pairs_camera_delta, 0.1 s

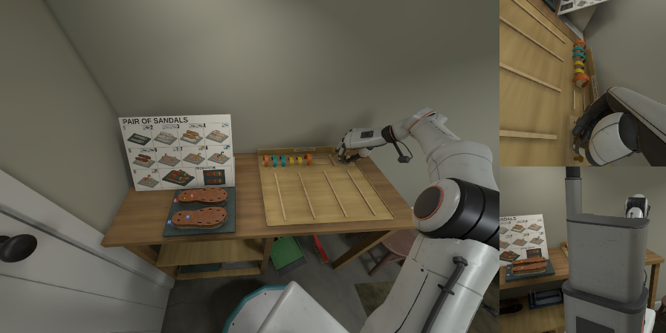R 457 -34 787, 13 49 86, -90 -31 31, 0, tips 21 56 176, 34 79 178, 8 76 177, -14 57 86, -30 57 78. Base. Head 43 46. Camera 1389, 0 -69 -72

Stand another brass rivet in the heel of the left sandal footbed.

position x=+0 y=-5 z=-4 rotation rx=+0.0 ry=+0.0 rz=-0.1 grip=+1 thumb thumb_x=+1 thumb_y=+7 thumb_z=-2 index index_x=-1 index_y=-2 index_z=-1 middle middle_x=+0 middle_y=-3 middle_z=-1 ring ring_x=-1 ring_y=+1 ring_z=-4 little little_x=+0 little_y=+1 little_z=-3
